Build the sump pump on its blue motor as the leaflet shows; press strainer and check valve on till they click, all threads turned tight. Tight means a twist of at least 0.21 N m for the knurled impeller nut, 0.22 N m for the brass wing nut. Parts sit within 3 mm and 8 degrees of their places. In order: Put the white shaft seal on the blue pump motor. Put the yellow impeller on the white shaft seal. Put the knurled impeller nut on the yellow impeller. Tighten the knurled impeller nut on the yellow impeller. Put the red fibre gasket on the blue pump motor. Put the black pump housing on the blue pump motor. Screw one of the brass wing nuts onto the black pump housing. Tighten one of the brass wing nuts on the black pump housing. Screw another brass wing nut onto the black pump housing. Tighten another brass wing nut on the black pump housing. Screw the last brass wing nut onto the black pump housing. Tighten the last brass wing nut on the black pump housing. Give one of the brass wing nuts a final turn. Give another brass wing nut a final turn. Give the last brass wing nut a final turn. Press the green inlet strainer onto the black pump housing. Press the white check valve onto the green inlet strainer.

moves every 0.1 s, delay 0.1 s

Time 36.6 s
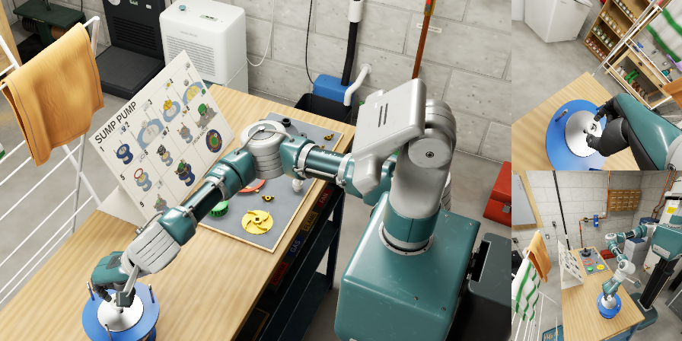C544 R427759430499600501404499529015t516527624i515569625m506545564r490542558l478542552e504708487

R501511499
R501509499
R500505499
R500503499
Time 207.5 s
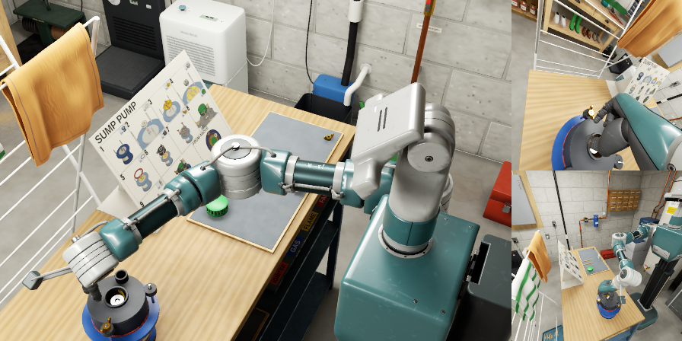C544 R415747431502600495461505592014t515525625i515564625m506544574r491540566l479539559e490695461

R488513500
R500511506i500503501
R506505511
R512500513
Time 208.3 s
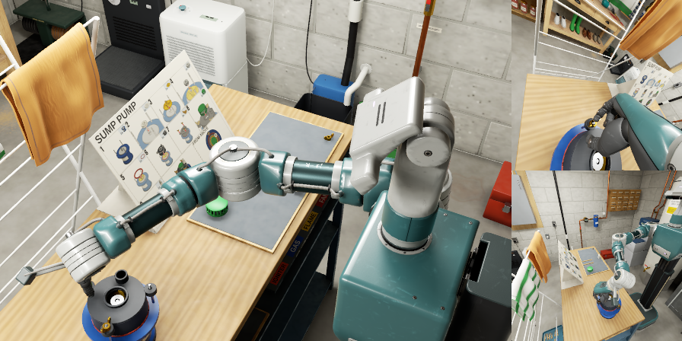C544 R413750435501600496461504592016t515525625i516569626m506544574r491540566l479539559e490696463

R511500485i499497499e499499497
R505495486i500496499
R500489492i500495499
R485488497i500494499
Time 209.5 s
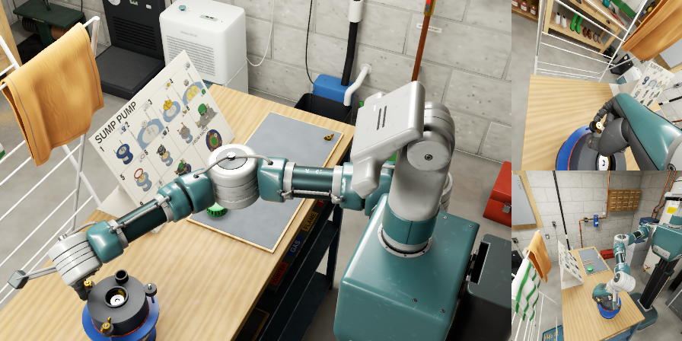C544 R410751434502600496461505592015t515525625i516567625m506544574r491540566l479539559e489696458

R519500496e503499510
R515500489e501500502
R511500485i500496499e499502496
R506494487i500495499e498499494
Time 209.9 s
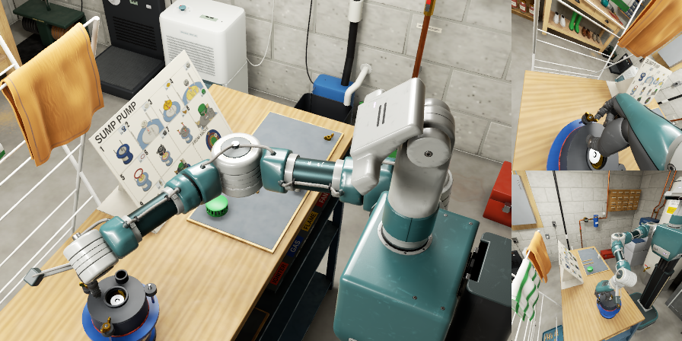C544 R416751434501600496461504592018t515525625i515572626m506544574r491540566l479539559e491696464

R500489492i500494499e498495494
R485489497i500494499e495493484
R470494499i501495500
R473504499i501498500
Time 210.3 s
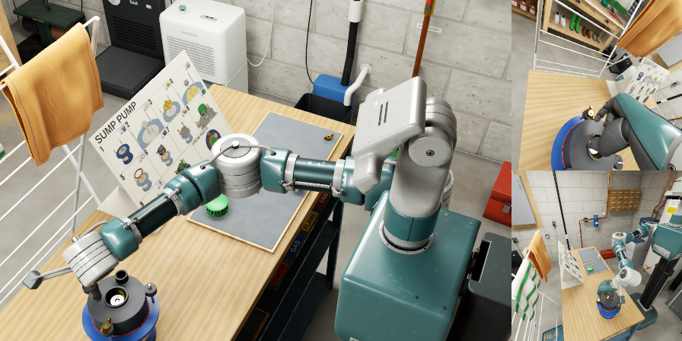C544 R414747431502600496461505592015t515525625i515567625m506544574r491540566l479539559e489694458

R487511500i500501500
R501511506
R507505512
R513501513i500501500
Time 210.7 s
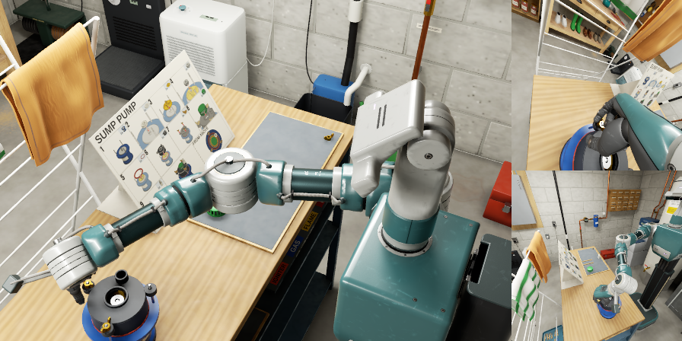C544 R408751432502600496461505592015t515525625i515567625m506544574r491540566l479539559e489696456

R518500509
R520500502
R519500496i498502501
R514496494
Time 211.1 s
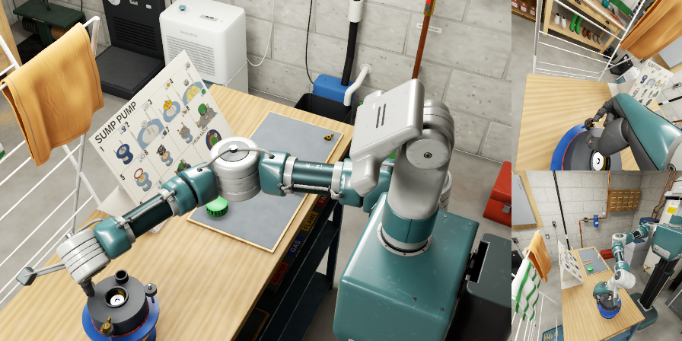C544 R413750435501600496461504592015t515525625i516568625m506544574r491540566l479539559e490696463

R508491497i498499500
R503489498i499496499
Ri500495499
hold
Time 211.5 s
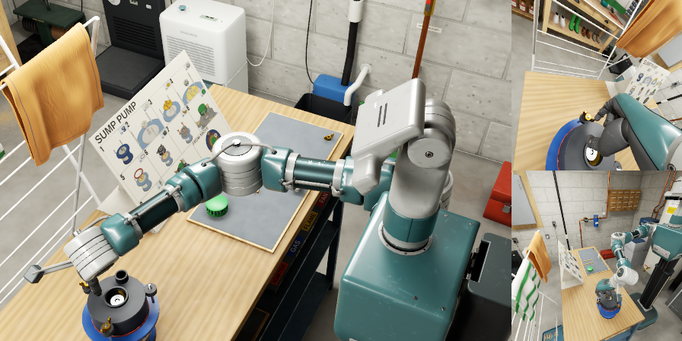C544 R416747434501600496461505592016t515525625i514570626m506544574r491540566l479539559e491695464

Ri501499500
hold
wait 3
R502500500
hold
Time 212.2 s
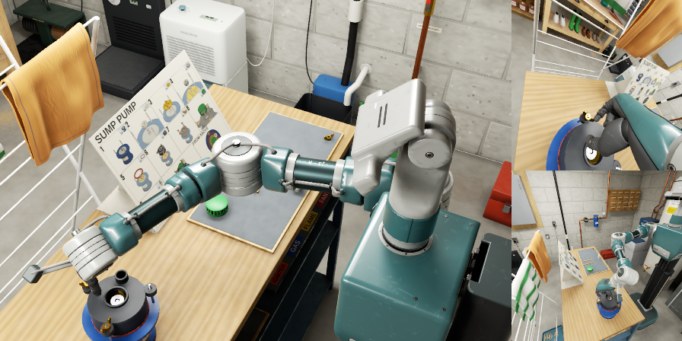C544 R416747434502600496461505592016t515525625i515569625m506544574r491540566l479539559e491695464

hold
hold
R502497501e500496501
R505494504t500501500e502495506
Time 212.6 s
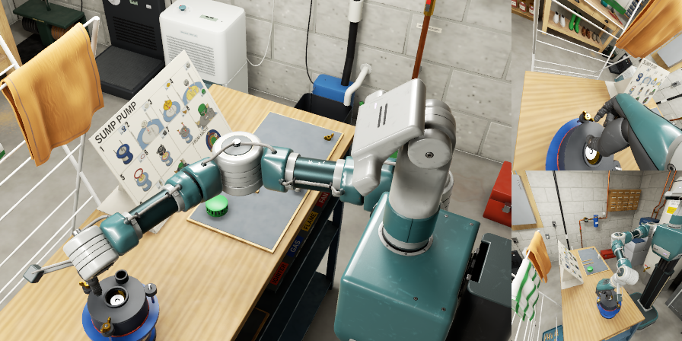C544 R416747434502600496461505592016t515525625i515569625m506544574r491540566l479539559e491695465

R512491512t500505499i500495499m500500499r500501499l500500499e506495517
R520492521t500501500i500498500m500500501l500499500e512496530
R528494533500499500500t500504499i500496499m500500499l500500499e519498542
R535496541t500499500i500501500m500500501l500500501e526497550
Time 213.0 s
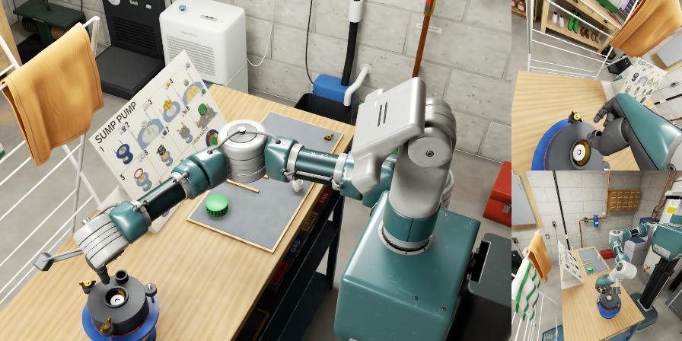C544 R421745440501600496461504592012t515528624i516566625m506543574r491541566l479539559e493693471

R540498546500499500500r500500501
R543503547i499502501
R542504547501499500500
R542509547e542503543
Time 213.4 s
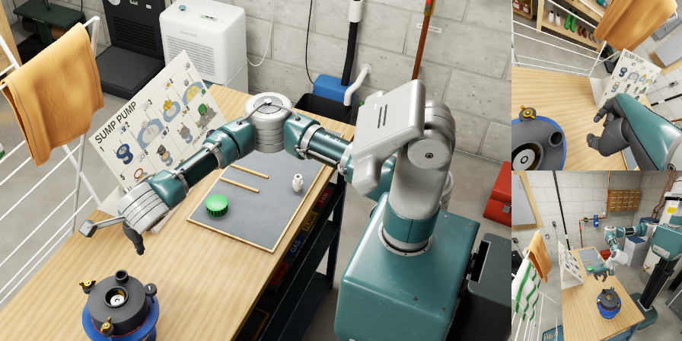C544 R437744459501600496460504591013t515527624i515567626m506543575r491541566l478539560e505692492

R541512546e547502541
R541512547e549502537
R541513547501499500500e553503534
R542514547e555505530
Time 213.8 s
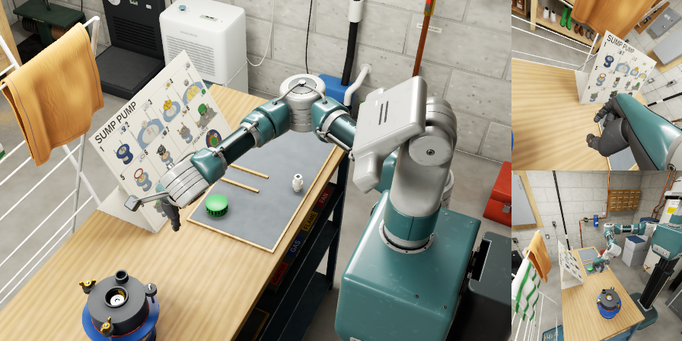C544 R454749478501600496459504591013t515527624i515567626m506543575r491541566l479539560e524693509

R541512546501499500500e557502526
R541513546e559501522
R541512546500499499500
R542512547501499500500
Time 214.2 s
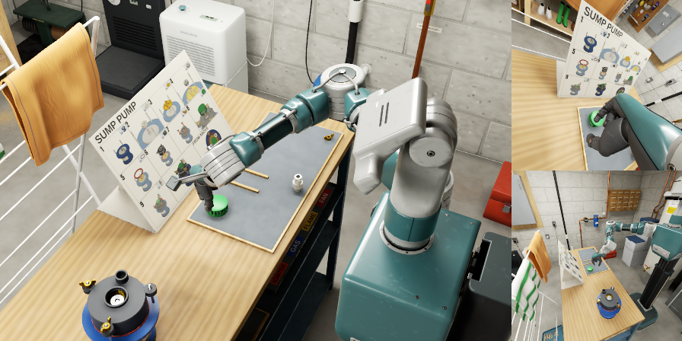C544 R470755498501600497458503591013t515527624i515567626m506543575r491541566l479539560e546695520

R542513547501499500500
R542513547501499500500
R542512547
R542513546500499500500
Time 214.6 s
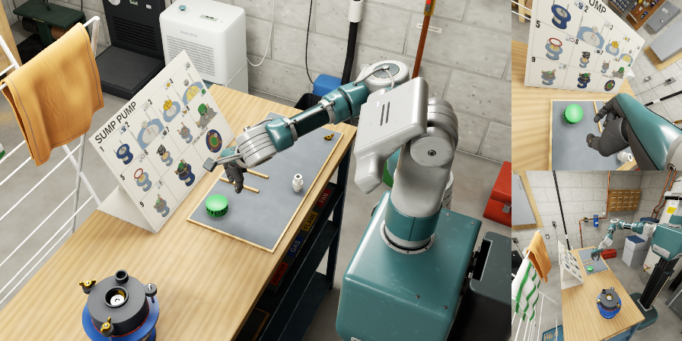C544 R486760517501600498456502590013t515527624i515567626m506543575r491541566l479539560e570695524

R542512547501499500500
R542512546
R542512546501499500500
R542513546
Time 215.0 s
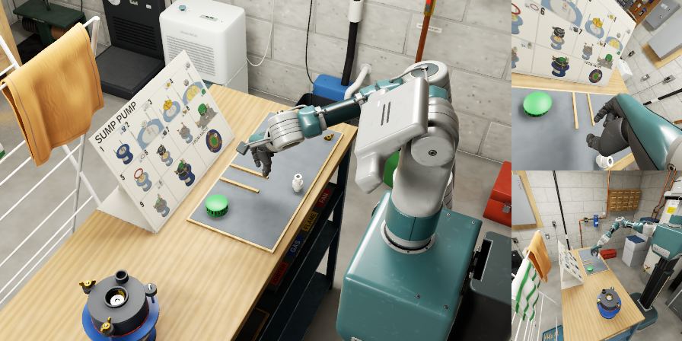C544 R503765536501600498455502589013t515527624i515567626m506543575r491541566l479539560e591694522

R542513547
R542512547501499501500
R542512546
R542512546
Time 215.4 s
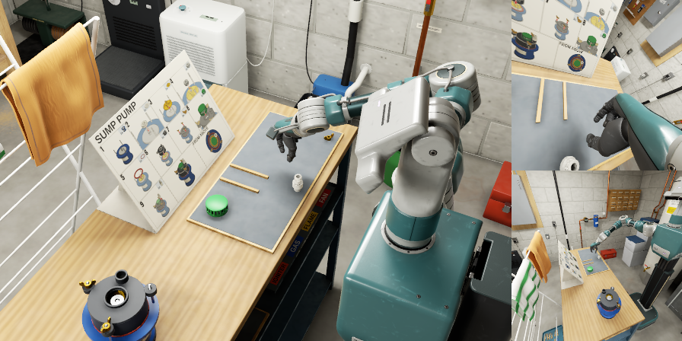C544 R521771558500600499454501589013t515527624i515567626m506543575r491541566l479539560e607691516

R541512546
R541512546501499500500
R541512545
R540512543501499500500
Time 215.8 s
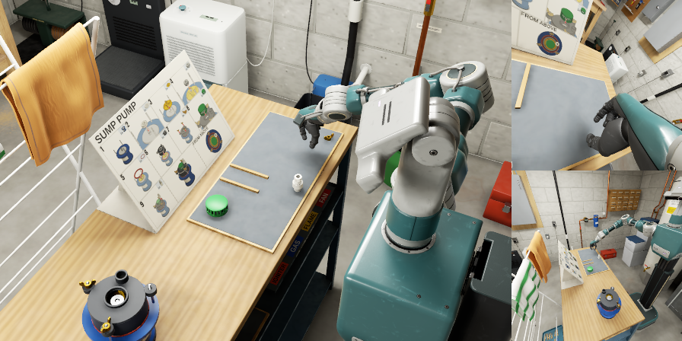C544 R537776577500600499453501588013t515527624i515567626m506543575r491541566l479539560e610690515

R534511537
R527510530
R518508519501499500500
R511506510
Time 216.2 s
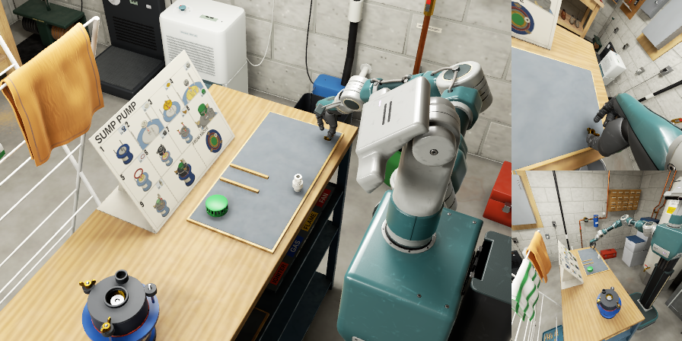C544 R548781591500600500452500588013t515527624i515567626m506543575r491541566l479539560e608691516

R504503503
hold
R500499498
hold
hold
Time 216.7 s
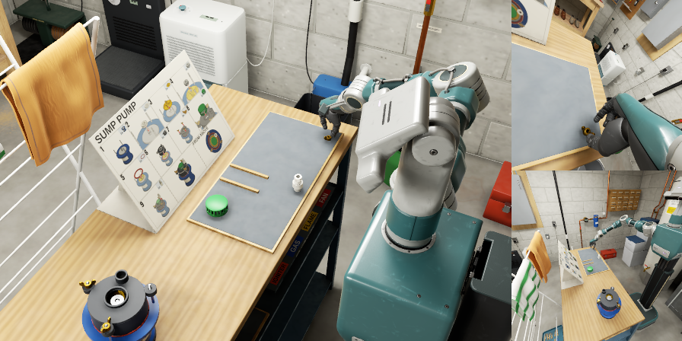C544 R549782592500600500452500588013t515527624i515567626m506543575r491541566l479539560e608691516

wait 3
R499499497
R499499496
R499499496
hold
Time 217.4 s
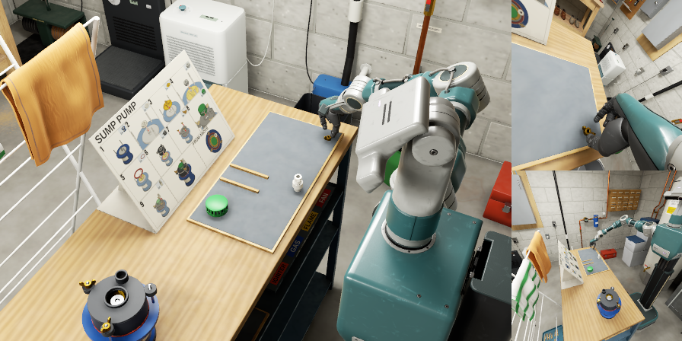C544 R549782591500600500452500588013t515527624i515567626m506543575r491541566l479539560e608691516

hold
R500500497
hold
R500502496
R500503496
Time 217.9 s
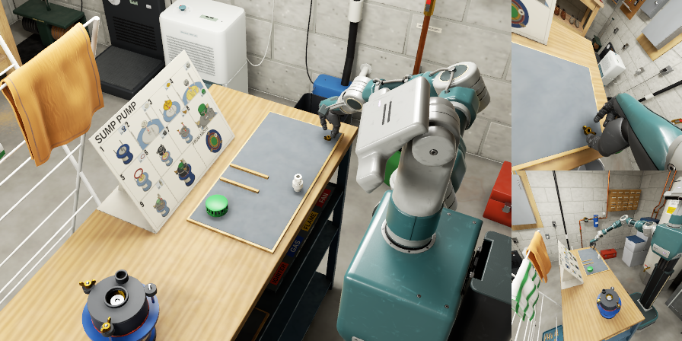C544 R549782591500600500452500588013t515527624i515567626m506543575r491541566l479539560e608691516

R500505496500499500500
R500506496
R500507497
R500507497
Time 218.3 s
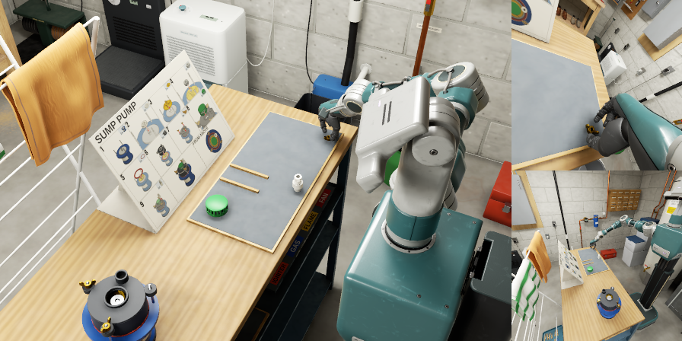C544 R549785590500600500451500587013t515527624i515567626m506543575r491541566l479539560e607692516

R500505498
R500504497
hold
hold
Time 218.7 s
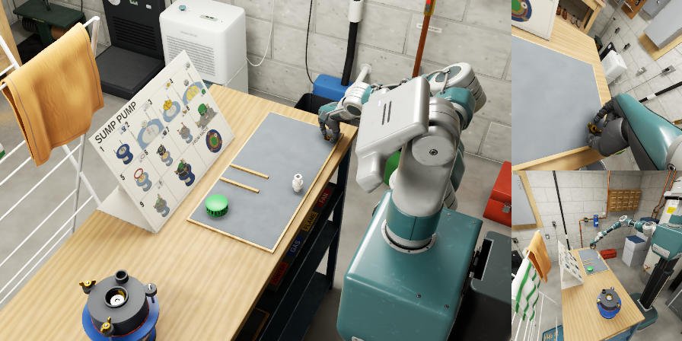C544 R549787591500600500451500587013t515527624i515567626m506543575r491541566l479539560e606693517

hold
Rt500505500i501493499
hold
hold
Rt500503500i501495500
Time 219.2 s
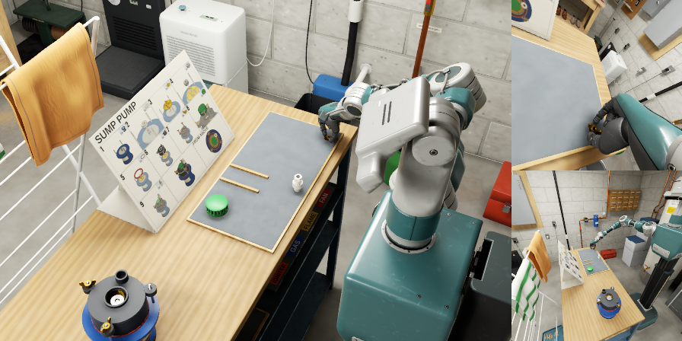C544 R549787591500600500451500587007t515531624i515564625m506543575r491541566l479539560e606693517

Rt500503500i501495500
Rt500499500i500499500
Rt500505499i501493498m500500498r499500498l500500499
Rt500507498i501491497m500500497r499500497l501500497
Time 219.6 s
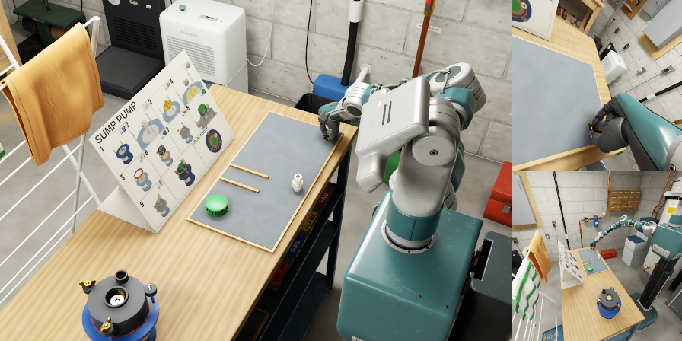C544 R549787591500600500451500587004t515533624i516562626m506543574r490541566l478539560e606693517

Rm500500497r500500497
Rm500500497r500500497l501501497
Rm500500497r500500497
Rm500500497r500500497l500500498
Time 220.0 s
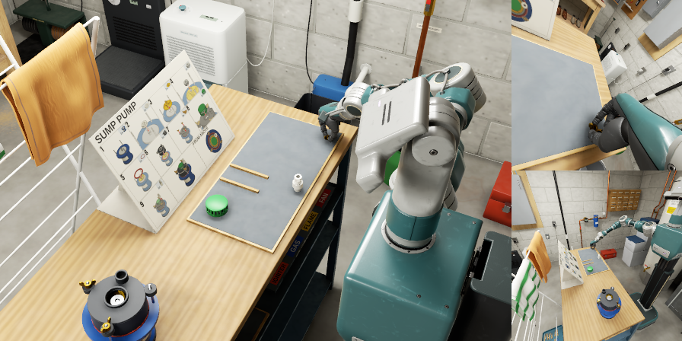C544 R549787591500600500451500587002t515535624i516560625m506544571r490541562l479540556e606693517

Rm500500497r500500497l500500498
R500499497
R499496496t501505499m500500497r500501498l500501498
R497493493500499500500
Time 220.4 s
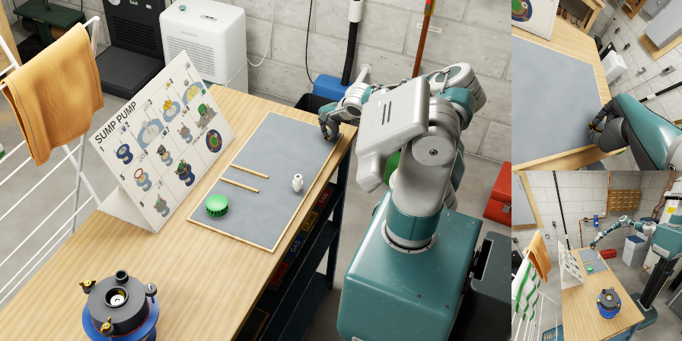C544 R549787590500600500451500587002t515535624i516559625m507544567r490541559l479540554e606693517

R491487485500498500500t501503499i501496499r500501499
R484484475500497500500i500497499r500501500
R476482464500496501500m500500501r500500501l500500501
R470483455500495500500m500500502
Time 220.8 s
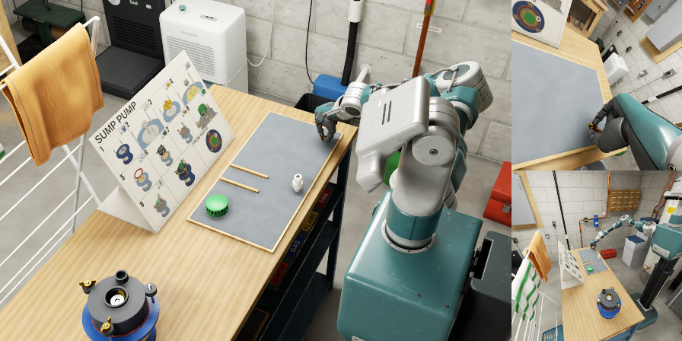C544 R543781582500600500448500585002t515534624i516560625m507544566r490542559l478541553e610690515

R467483450500494500500r500500501
R465483448500494500500
R465484448500494500500t500504499l501500501
R464485448500493500500i501495499l501500500
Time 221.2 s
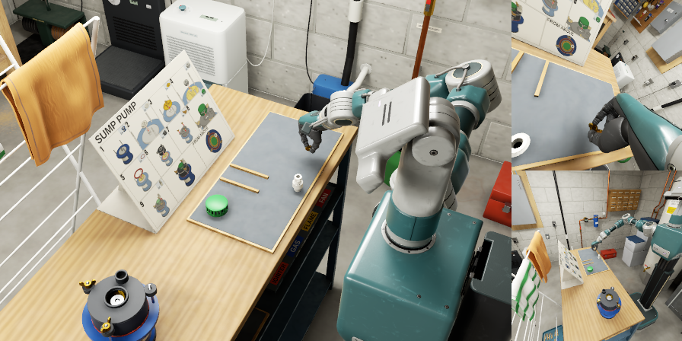C544 R530775562500600501441499581002t516534624i516560625m507544567r490542560l478541554e613688513

R464485448499493500500t500505499m500500499
R464485448499493500500t501506499i501494499m500500498r500500499l500500499
R464485448500494500500r499501498l500500499
R465486447500494500500i501493498m500501498
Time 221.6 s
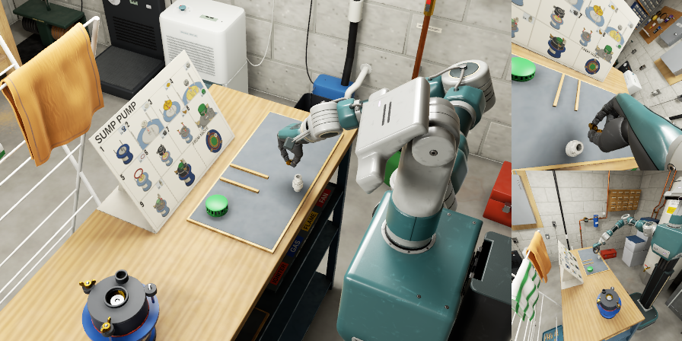C544 R516769542500600501434500575002t516535624i516560626m507544566r490542559l479541553e609690515

R465486447500493500500t501507498l500501499
R464486447499493500500
R464487447499493500500
R464487447500494500500t500505499i500495499e464510512
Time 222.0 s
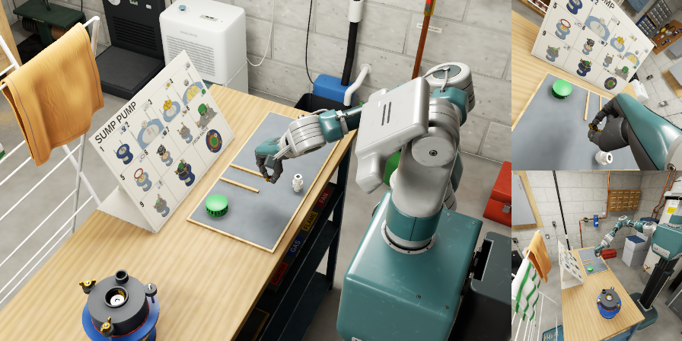C544 R502764521500600500427500568002t516535624i516559625m507545565r490543558l478542553e599694519

R465486447500494500500t500504499i500496499m500499501r500499501l501499501e459507511
R464485447500494501500m500499502
R464487447500493500500m500499503r500499502
R464487447500493500500l500500501
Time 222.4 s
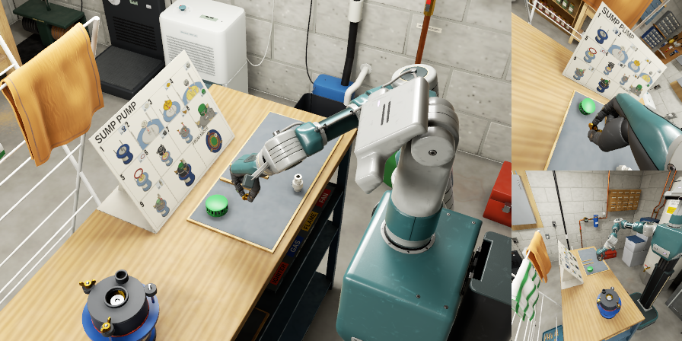C544 R490759503499600500422499563002t515535624i516560626m507544566r490542559l479541553e586697522

R465486447500493500500e443508500
R465486447500494500500e441504497
R465486447500494500500e439503492
R465486446500494500500e439502488
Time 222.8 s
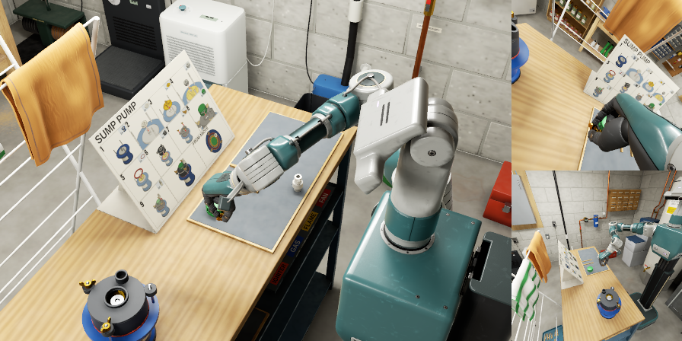C544 R474753479500600501416500555002t515535624i516560626m507544568r490541560l478541554e556701522

R465486446500493500500
R465486447500493500500
R465486447500494501500
R465487447500494501500e447496472
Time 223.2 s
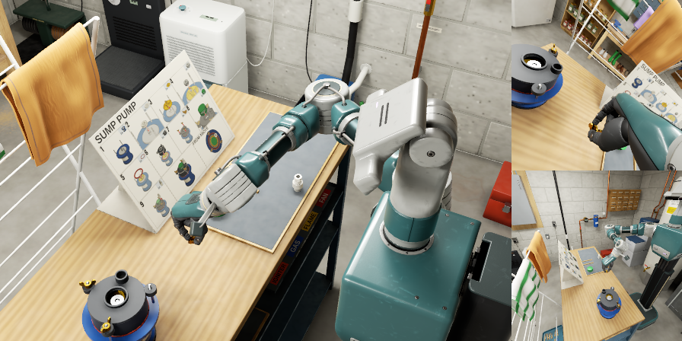C544 R462748461500600501412500548002t515535624i516560626m507544568r490541560l478541554e537701516

R467490448500494500500
R468492451500494500500
R474498459500495500500
R480502469500496501500
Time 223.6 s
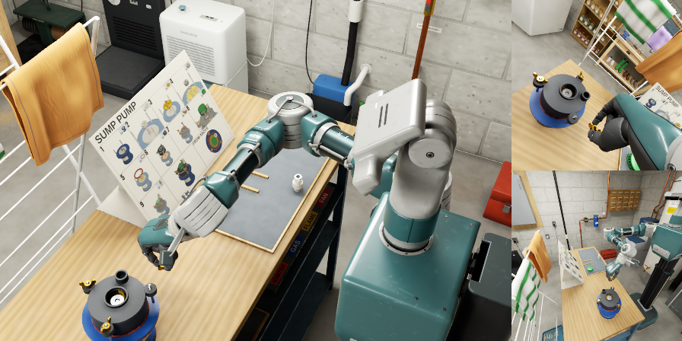C544 R447745440500600501408500540002t515535624i516560626m507544568r490541560l478541554e514700500

R489506481
R494506490
R498504496500499500500
hold
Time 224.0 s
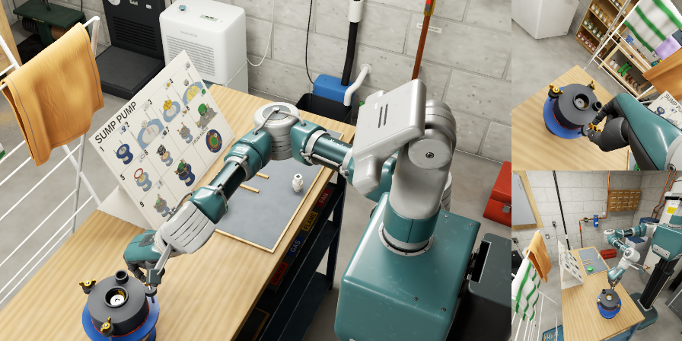C544 R444747435499600501407499538002t515535624i516560626m507544568r490541560l478541554e510702496

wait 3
R501500499
R502500500
hold
hold
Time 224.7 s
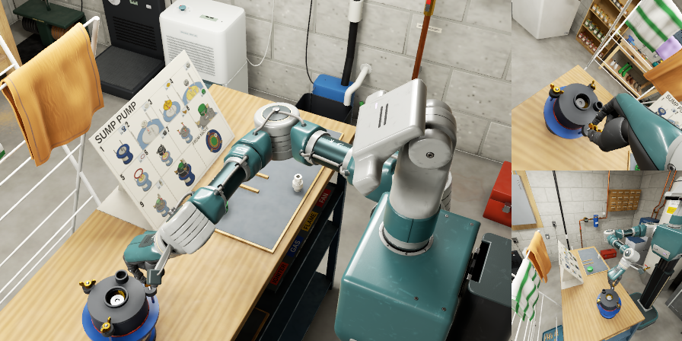C544 R444747435500600501407499537002t515535624i516560626m507544568r490541560l478541554e511702497

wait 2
R500500498
R499501499
R499501499
R499502499
R499503499
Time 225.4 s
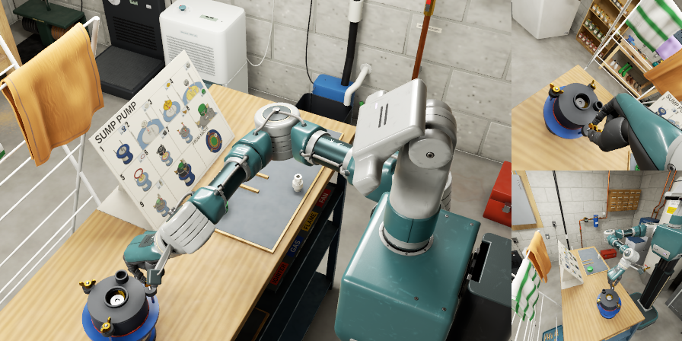C544 R444748435500600501407499537002t515535624i516560626m507544568r490541560l478541554e510702496

R499505498500500499500
R500506498e500500500
R500505498
R501504499
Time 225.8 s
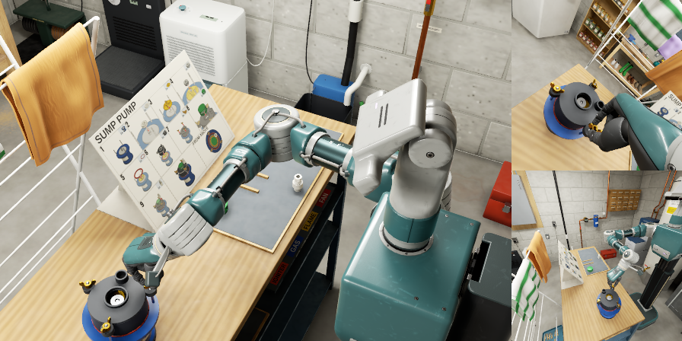C544 R443749435501600500407500537002t515535624i516560626m507544568r490541560l478541554e510703496

R501503499
R501502499
R500501499
hold
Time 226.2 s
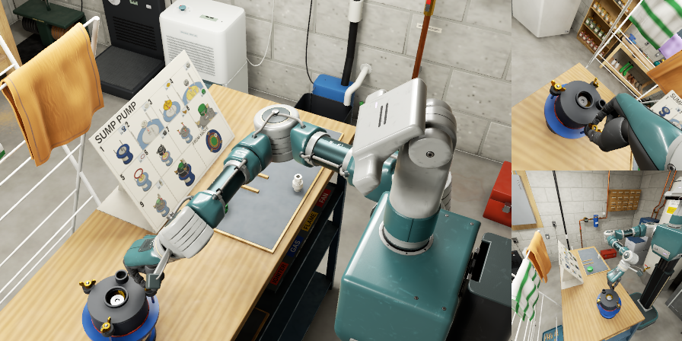C544 R443751435501600500407500537002t515535624i516560626m507544568r490541560l478541554e510703496

hold
R501500499t500503499i501497499
R502499498499500499500t500501500i500499500
R503498498t500499500i500501500
R504498498499500498500i500501500
R505497498499500497500t500497500i500501500
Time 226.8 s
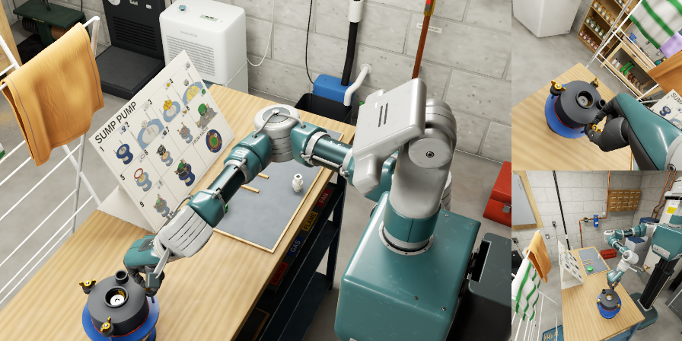C544 R444751435501600499407502537003t515534624i516562626m507544568r490541560l478541554e511703496

R506497498499500497500t500497500i499501499
R508497503t500494500i499502499m500500501r500500501l500500501
R510497506t500493500i500503498m500500502r500499503l501499502
R512498506r500498503l501498503
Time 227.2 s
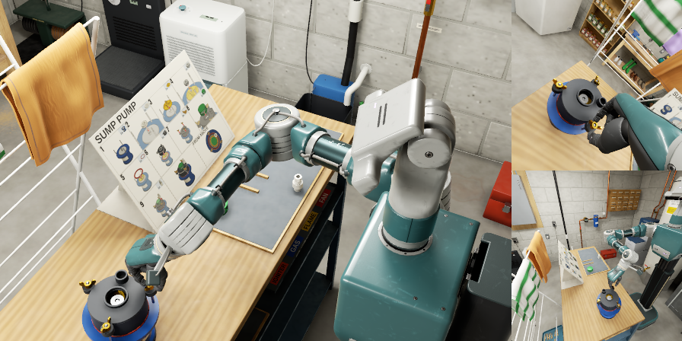C544 R445750435504600498407505537010t515531624i515569626m507544568r490541560l478541555e511703497

R513499502m500500502r500499503l501499503
R513500497m500500502
R514499494i500496499m499500504r500500502l500500502
R510494494i500494499r500500502
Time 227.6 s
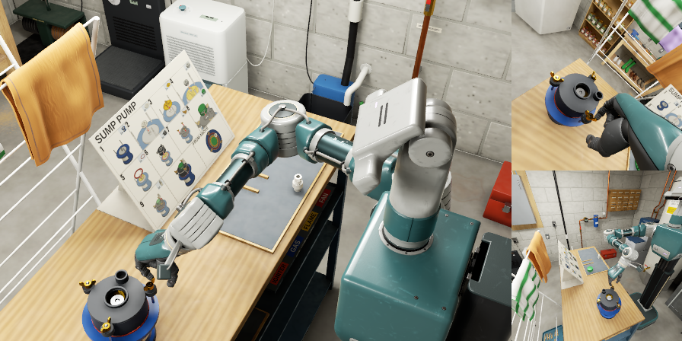C544 R451749437504600498407505537018t515526624i515573625m507543571r490540564l479539558e514703500

R503489493i500493499
R489489485i501493500e486492488
R478495476i501494500e478493479
R480505480i500497500e484501483
